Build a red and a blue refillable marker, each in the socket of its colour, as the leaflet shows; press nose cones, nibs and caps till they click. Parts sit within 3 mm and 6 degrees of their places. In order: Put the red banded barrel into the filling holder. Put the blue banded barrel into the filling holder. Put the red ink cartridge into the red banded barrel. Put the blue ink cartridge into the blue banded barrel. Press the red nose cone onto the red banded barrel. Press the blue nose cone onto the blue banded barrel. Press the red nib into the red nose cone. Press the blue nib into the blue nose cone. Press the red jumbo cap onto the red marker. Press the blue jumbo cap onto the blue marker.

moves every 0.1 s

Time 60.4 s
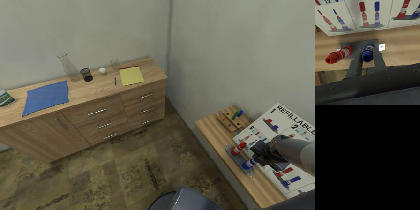C549 R617656301525595518557500418025e568532254

hold
R500500499
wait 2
R500502499
R500506499
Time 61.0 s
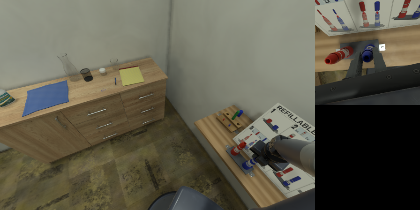C549 R617657301525595518557500418025e569532255

R500508500
R500508500
R500509499
R500512499500499500500
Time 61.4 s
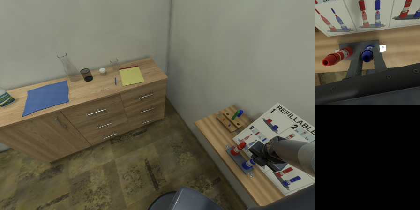C549 R617659302526595518557500418025e570533256

R499513499
R499512498
R499507498
R499500498
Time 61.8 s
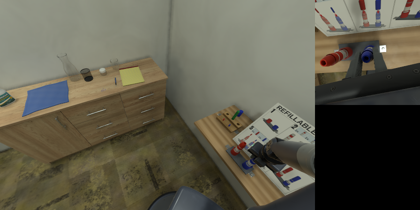C549 R617660302527595519558500419025e571533257

R499495499
R500491500
R500492500
hold
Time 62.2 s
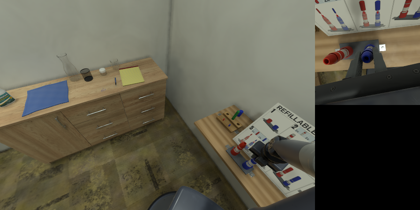C549 R617657302526595518558500418025e569532255

R500498499
R500499499
hold
hold
R500502500
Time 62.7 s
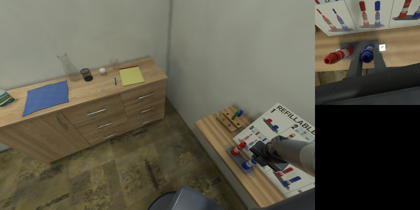C549 R617657301526595518558500418024e569532255

R500505500
R500505499
R500503499
R500502499
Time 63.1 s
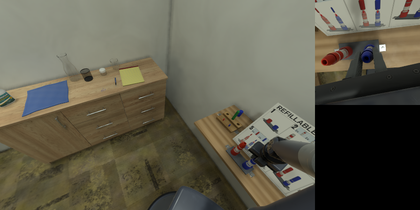C549 R617659301526595518558500418024e570533256

hold
hold
hold
R500499500500500500515
hold
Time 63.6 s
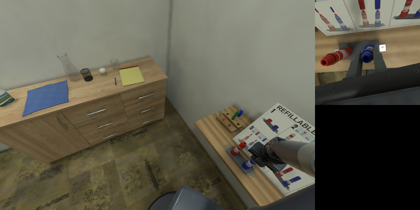C549 R617659301526595518558500418027e570533256

hold
R500500499
hold
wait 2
R500493499
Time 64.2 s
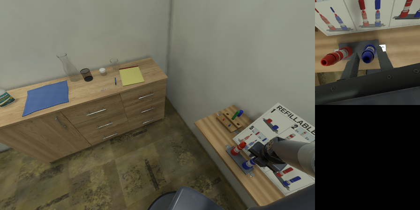C549 R617659301526595518558500418039e570533256

R500485499
R500476500
R500472502500500500491
R499477513500499500500
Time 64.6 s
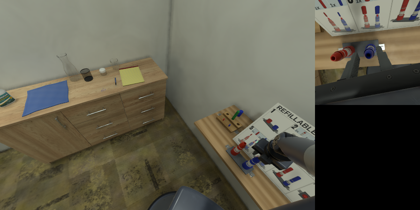C549 R617652302526595518558500418039e565530250

R498485526500497500500
R497494540500495500500
R496502548501494500500
R495508552501493499500
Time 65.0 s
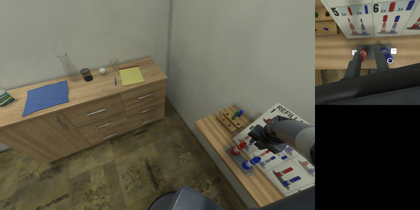C549 R616647318525595520563500422030e566532257

R496511552501492499500
R496515551501491500500
R496517550501491500500
R495519548502492499500
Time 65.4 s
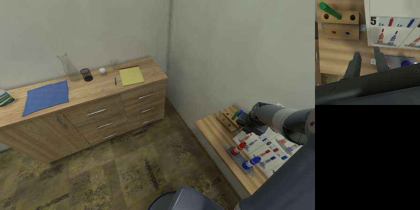C549 R614652337523595523571499430030e570539272

R495521547502492499500
R496523548501492499500
R496524547501492500500
R496522543502493500500
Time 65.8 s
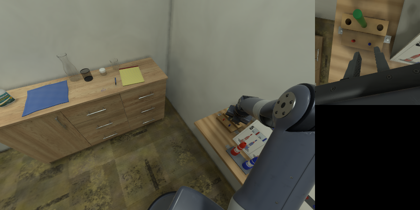C549 R612663361521594526580499440030e573551288

R497518536502495499500
R498512524501497499500
R499506513
R500501505
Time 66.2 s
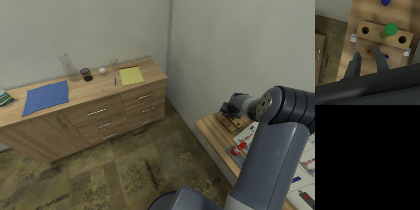C549 R610669372520594528583499444030e574559296

hold
hold
R501500498
hold
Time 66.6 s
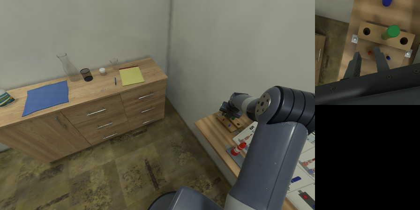C549 R611669373520594529583499444030e574559296

hold
R500499498
R500498498
hold
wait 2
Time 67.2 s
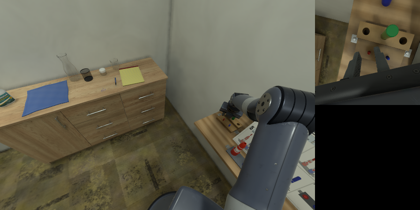C549 R611669373520594529583499444030e574559296

R500504499
R500510499
R500515499
R500518499
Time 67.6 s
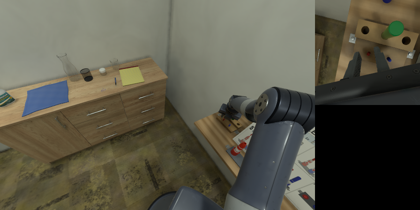C549 R611675373520594529583499444030e575561298

R501515499
R500509498
R500503499
hold
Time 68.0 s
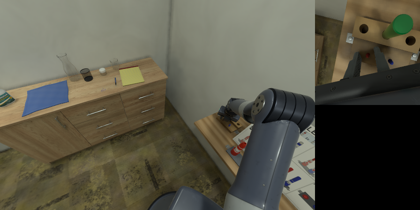C549 R611678373520594529583499444030e576564300

hold
R500499498500500501470
hold
hold
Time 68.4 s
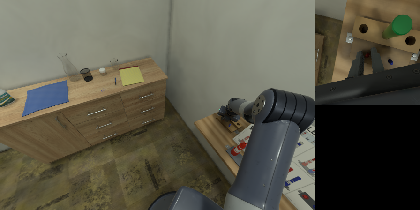C549 R611678373519594529583500444014e576564300

hold
hold
hold
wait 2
R500493499
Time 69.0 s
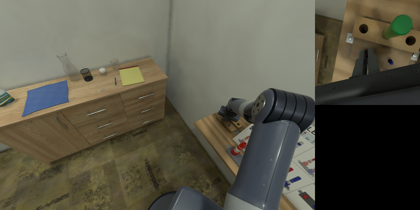C549 R611678373519594529583500444007e576564300

R500486497
R499479490
R498475480500501500500
R496471468500503500500
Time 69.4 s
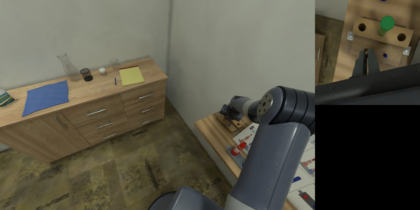C549 R610672370520594529583500444007e574557294

R496470459500504500500
R496470454500505500500
R496471452499505500500
R496472452499505500500
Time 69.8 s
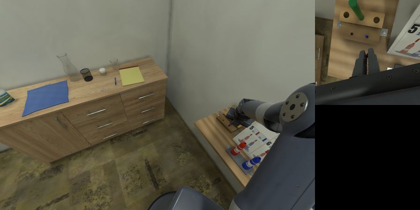C549 R609659353522594528579500439007e570543279

R496473452499505500500
R497475452499505500500
R497477451500505500500
R498483453500504500500
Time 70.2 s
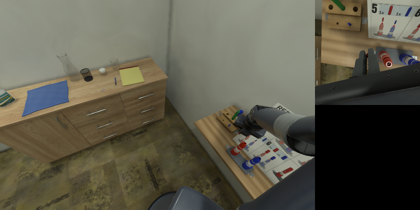C549 R607648333524594526574500433007e564533261

R498489456499503500500
R499497470499502500500
R499501483
R500502493500501500500
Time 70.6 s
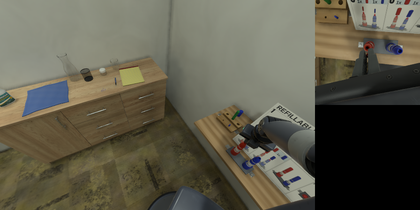C549 R606644316525594525572500430007e560529251

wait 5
R500499500
hold
R500500500
hold
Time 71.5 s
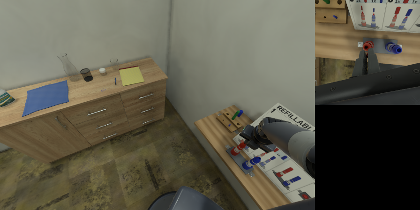C549 R606645316525594525571500430007e560529251

hold
R503500503
R505501507
R506502508
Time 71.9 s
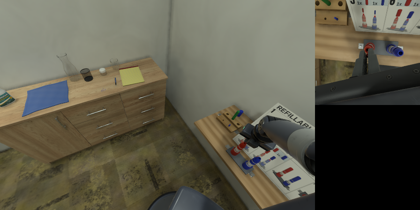C549 R608645318525594525571500430007e561530252

R505503506
R503503503
R501503500
R500503499
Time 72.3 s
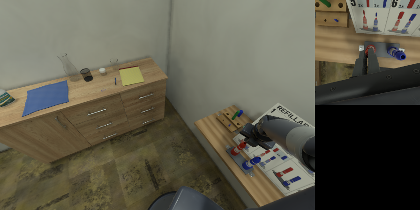C549 R609647319525594525571500430007e562531255

R500503499
R500503500
R500503500
R500502499
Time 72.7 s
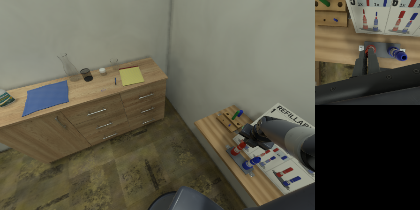C549 R609648320525594525571500430007e563531256

hold
R500500499
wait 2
R500502499
R500505499
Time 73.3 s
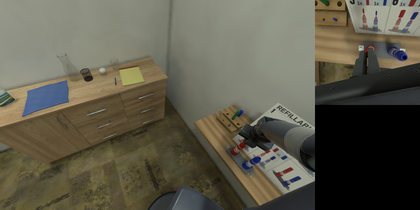C549 R608649319525594525571500430007e563531256

R500507500
R500507500
R500509499
R500510498
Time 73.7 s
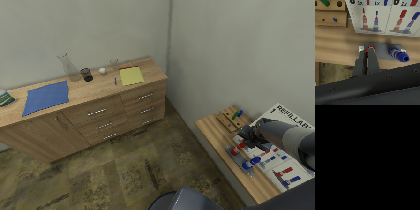C549 R609650320526593526571500430007e564532258

R500510498
hold
R499505498
R499500498
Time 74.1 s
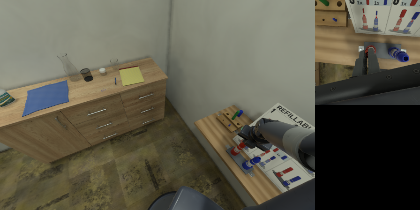C549 R609650320526593526571500430007e564532257

R500496499
R500493499
R500494499
hold
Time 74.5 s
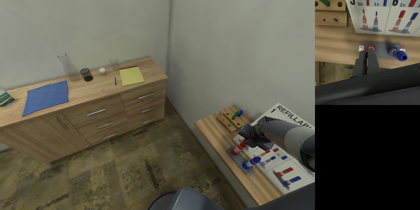C549 R609648320525593525571500430007e563531256

hold
R500502499
R500504499
R500505499
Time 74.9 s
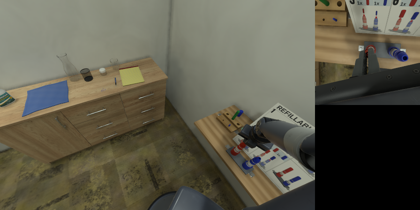C549 R609649320525594525571500430007e563531256

R500503499
R500501499
hold
hold
R500500499500500500515
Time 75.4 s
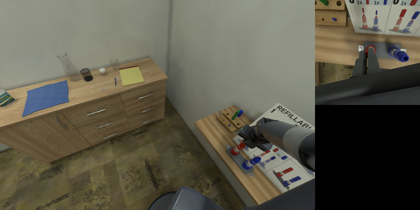C549 R609650320525593525571500430007e564532257

hold
hold
hold
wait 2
R500493500
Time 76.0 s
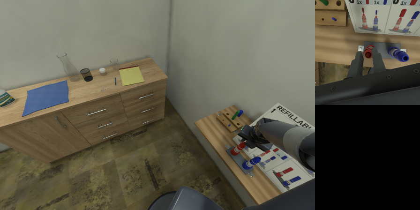C549 R609650320525594525571500430022e564532257

R500485500
R501482505
R502487513500499501509
R505500527500498501500
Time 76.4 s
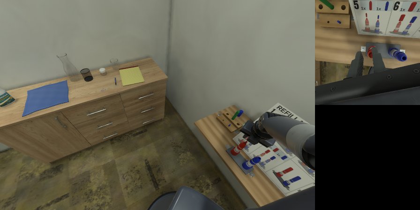C549 R609644322525594525572500430026e562531255

R508513540500497500500
R509523546499496500500
R508527545500496500500
R508531544501496500500
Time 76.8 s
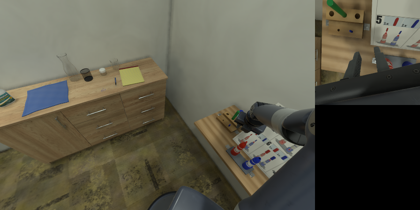C549 R612651338523594525575499434031e569539272

R508533543501496500500
R508532540500496500500
R507528534500497500500
R504519523501498500500
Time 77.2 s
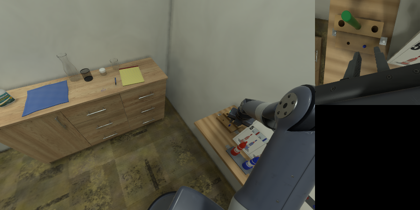C549 R615666358521594526579499438031e576552288

R502510512
R501503504
R500500501
hold
